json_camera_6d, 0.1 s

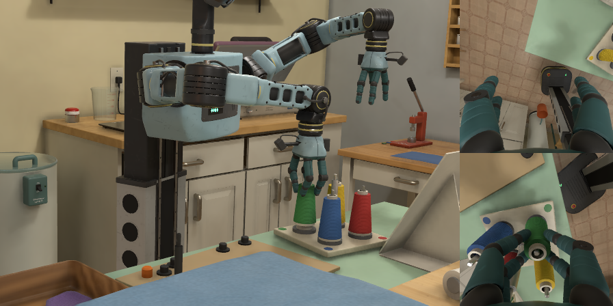R 187 87 1702, -4 98 18, -38 -18 91, 18, tips 19 -15 130, 19 19 130, -19 18 131, -19 -16 131. L 411 -159 2015, -3 98 19, -49 15 -86, 112, tips 19 66 131, 19 -66 131, -19 -66 131, -19 66 131. Base. Camera 524, 3 -98 -19
{"right": {"position": [0.187, 0.087, 1.702], "rotation": [-0.924, 0.037, -0.380, -0.380, -0.185, 0.906], "gripper": 0.018, "thumb": [0.019, -0.015, 0.130], "index": [0.019, 0.019, 0.130], "middle": [-0.019, 0.018, 0.131], "ring": [-0.019, -0.016, 0.131]}, "left": {"position": [0.411, -0.159, 2.015], "rotation": [0.870, 0.122, -0.478, -0.492, 0.147, -0.858], "gripper": 0.112, "thumb": [0.019, 0.066, 0.131], "index": [0.019, -0.066, 0.131], "middle": [-0.019, -0.066, 0.131], "ring": [-0.019, 0.066, 0.131]}, "base": [0.000, 0.000, 0.000]}

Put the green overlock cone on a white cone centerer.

{"right": {"position": [0.187, 0.098, 1.704], "rotation": [-0.924, 0.040, -0.379, -0.380, -0.183, 0.907], "gripper": 0.003, "thumb": [0.018, -0.004, 0.126], "index": [0.019, 0.001, 0.123], "middle": [-0.019, -0.003, 0.122], "ring": [-0.019, 0.003, 0.122]}, "left": {"position": [0.411, -0.159, 2.015], "rotation": [0.870, 0.121, -0.478, -0.492, 0.148, -0.858], "gripper": 0.112, "thumb": [0.019, 0.066, 0.131], "index": [0.019, -0.066, 0.131], "middle": [-0.019, -0.066, 0.131], "ring": [-0.019, 0.066, 0.131]}, "base": [0.000, 0.000, 0.000]}
